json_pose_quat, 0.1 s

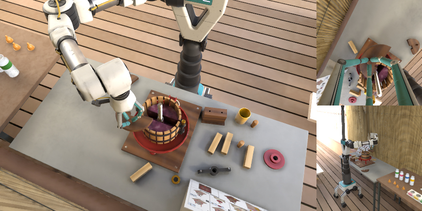R 552 -115 306, -1 0 -100, -100 -1 1, 9, tips 0 -9 198, 8 5 199, -11 7 199. Base. Camera 855 126 1091, -45 -18 -88, -33 94 -2
{"arm": {"position": [0.552, -0.115, 0.306], "rotation": [0.005, 0.711, -0.703, -0.004], "gripper": 0.009, "thumb": [0.000, -0.009, 0.198], "index": [0.008, 0.005, 0.199], "middle": [-0.011, 0.007, 0.199]}, "base": [0.000, 0.000, 0.000]}

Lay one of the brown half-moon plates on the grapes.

{"arm": {"position": [0.531, -0.049, 0.304], "rotation": [0.000, 0.691, -0.723, 0.000], "gripper": 0.008, "thumb": [0.000, 0.004, 0.193], "index": [-0.013, -0.006, 0.189], "middle": [0.010, -0.005, 0.190]}}
